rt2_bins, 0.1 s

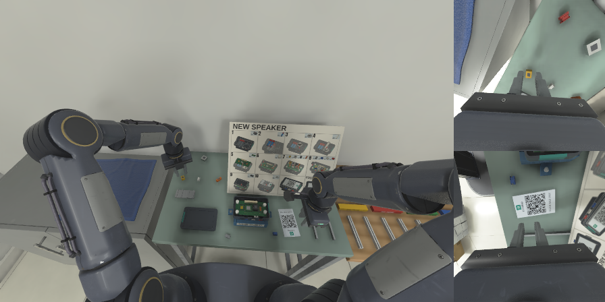R 324 -242 71, 0 0 -100, 100 3 0, 21. L 515 236 40, 0 0 -100, 45 -89 0, 25. Base. Camera 52 5 695, 68 4 -73, 7 -100 0

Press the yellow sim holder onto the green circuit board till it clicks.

0 128 128 128 128 128 128 207 127 128 123 128 128 126 198 128 128 128
